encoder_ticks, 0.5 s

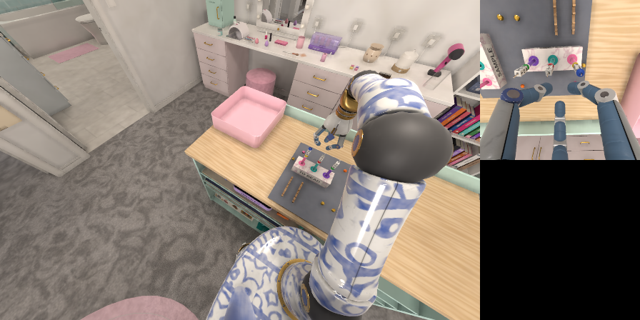R joints -32 29 -23 84 11 69 -49, 544 133 212, 1 0 -100, 55 84 0, 28, tips 0 -22 146, 19 11 146, -19 11 146. Torso joints 503. Base. Camera -1 190 716, 47 31 -83, 55 -83 0
1688,2374,1787,3006,2175,2836,1486,28,0,-22,146,19,11,146,-19,11,146,503,0,0,2048

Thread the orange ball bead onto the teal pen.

1815,2450,1781,2939,2208,2833,1419,29,0,-22,146,20,11,146,-19,11,146,503,0,0,2048
